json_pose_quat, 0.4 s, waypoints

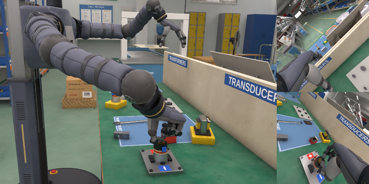R 524 -593 64, 2 16 -99, 69 71 13, 2, tips 18 34 106, 19 58 108, 6 45 63, -10 42 56, -22 42 51. L 616 89 284, 0 0 -100, -100 0 0, 96, tips 15 12 123, 21 -106 124, 4 -106 125, -13 -107 122, -28 -104 102. Base. Camera 464 -1218 358, -1 97 -24, 100 2 2
{"right": {"position": [0.524, -0.593, 0.064], "rotation": [0.018, -0.372, -0.925, -0.078], "gripper": 0.002, "thumb": [0.018, 0.034, 0.106], "index": [0.019, 0.058, 0.108], "middle": [0.006, 0.045, 0.063], "ring": [-0.010, 0.042, 0.056], "little": [-0.022, 0.042, 0.051]}, "left": {"position": [0.616, 0.089, 0.284], "rotation": [0.000, 0.707, -0.707, 0.000], "gripper": 0.096, "thumb": [0.015, 0.012, 0.123], "index": [0.021, -0.106, 0.124], "middle": [0.004, -0.106, 0.125], "ring": [-0.013, -0.107, 0.122], "little": [-0.028, -0.104, 0.102]}, "base": [0.000, 0.000, 0.000]}

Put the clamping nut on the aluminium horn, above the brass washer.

{"right": {"position": [0.525, -0.593, 0.061], "rotation": [0.017, -0.394, -0.916, -0.078], "gripper": 0.000, "thumb": [0.018, 0.040, 0.104], "index": [0.020, 0.051, 0.104], "little": [-0.021, 0.041, 0.052]}, "left": {"position": [0.617, 0.089, 0.284]}}
